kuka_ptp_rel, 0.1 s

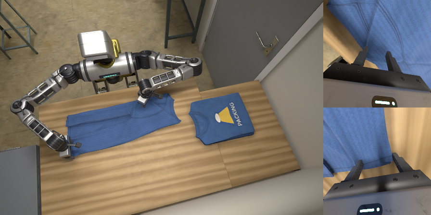R joints 91 61 -84 101 -88 96 -50, 441 -302 16, 0 1 -100, 100 0 0, 85. L joints 118 56 -97 140 -67 89 130, 267 174 64, -1 -1 -100, 74 -68 0, 52. Torso joints 233. Base. Camera 770 114 1223, -36 11 -93, 24 97 3

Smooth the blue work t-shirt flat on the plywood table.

R: GRIP(84.7)
L: PTP_REL {A1 -0.31, A2 3.22, A3 -0.62, A4 -1.63, A5 -1.14, A6 1.50, A7 -1.10}
L: GRIP(47.6)
